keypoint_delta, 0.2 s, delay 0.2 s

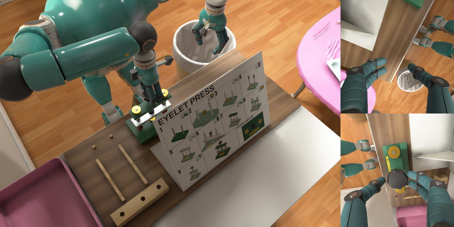R -64 694 479, 0 100 -1, 52 -1 -85, 48, tips 0 -35 145, 12 30 147, -12 31 147. L 137 686 680, 0 100 0, -85 0 52, 46, tips 0 32 145, 12 -31 146, -12 -31 146. Base. Camera 900, 0 86 51, 100 -1 0

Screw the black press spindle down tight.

R499500498464500452537499552t500501500i500503500m500502500 L500500500496499502504499498t500499500i500500500m500500500 B500500500
